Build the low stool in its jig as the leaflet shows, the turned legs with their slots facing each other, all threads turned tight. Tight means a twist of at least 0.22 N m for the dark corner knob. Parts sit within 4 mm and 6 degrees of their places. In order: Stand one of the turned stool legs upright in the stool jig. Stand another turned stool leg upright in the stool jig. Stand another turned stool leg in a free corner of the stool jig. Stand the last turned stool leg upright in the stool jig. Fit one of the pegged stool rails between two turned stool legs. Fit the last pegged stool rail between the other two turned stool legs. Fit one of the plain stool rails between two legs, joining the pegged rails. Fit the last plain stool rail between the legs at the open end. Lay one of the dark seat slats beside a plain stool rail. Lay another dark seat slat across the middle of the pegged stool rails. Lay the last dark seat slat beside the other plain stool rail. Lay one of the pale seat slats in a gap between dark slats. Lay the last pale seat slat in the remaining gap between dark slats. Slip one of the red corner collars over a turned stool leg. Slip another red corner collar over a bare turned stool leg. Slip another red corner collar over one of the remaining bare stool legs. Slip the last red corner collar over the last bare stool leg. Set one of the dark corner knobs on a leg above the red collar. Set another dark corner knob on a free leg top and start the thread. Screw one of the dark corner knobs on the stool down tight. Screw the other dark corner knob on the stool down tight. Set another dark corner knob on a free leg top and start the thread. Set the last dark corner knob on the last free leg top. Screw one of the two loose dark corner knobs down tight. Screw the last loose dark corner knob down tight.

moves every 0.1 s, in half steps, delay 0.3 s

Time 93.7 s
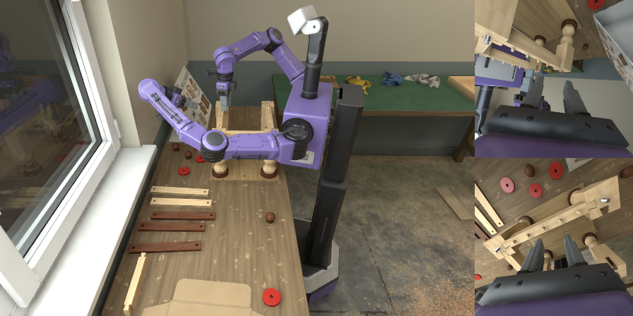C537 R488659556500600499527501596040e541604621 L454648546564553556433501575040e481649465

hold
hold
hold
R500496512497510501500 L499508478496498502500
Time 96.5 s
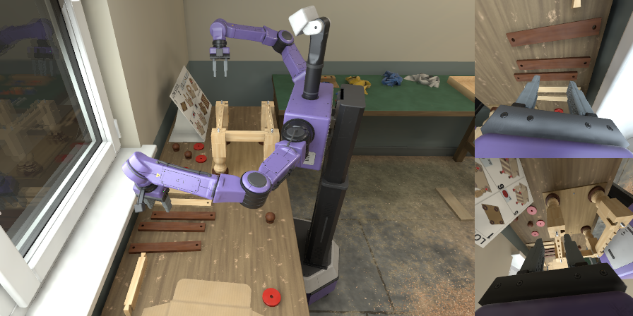C537 R480643606501590457600500503040e558614650 L434691432506597522403500526054e512655418

L472548361484478523500
L472546364484478523500
Re500498500 L474544370484480523500e496514502
L477536390486484519500
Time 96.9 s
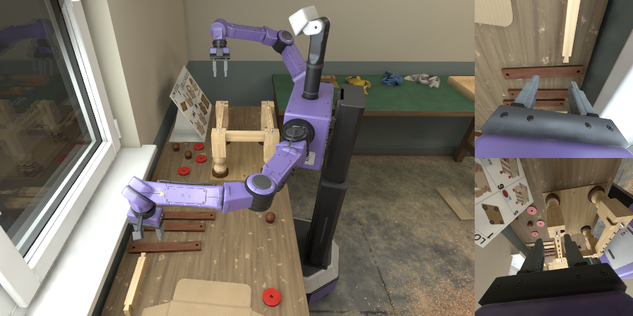C537 R480643606501590457600500503040e558614650 L430700409493599513401491514057e516655416

L482530417489486514500
L489518453492492509500
L494508480
hold
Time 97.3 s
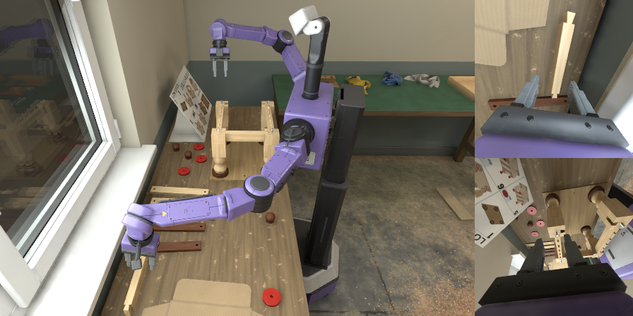C537 R480643606501590457600500503040e558614650 L427707388481598503402481504057e516657416

hold
hold
L496516500
L493532500502498501500
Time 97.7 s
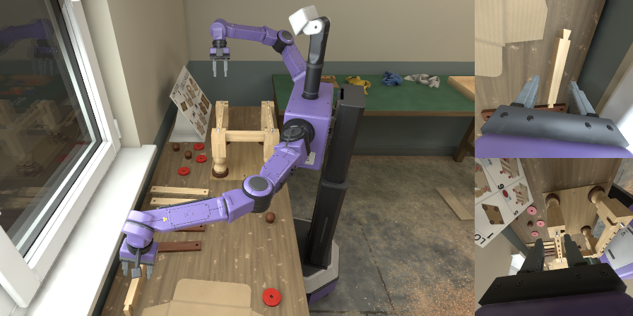C537 R480643606501590457600500503040e558614650 L426708384478598500402478502057e515658417

L488548500
L487554499
L488552500
L490544501
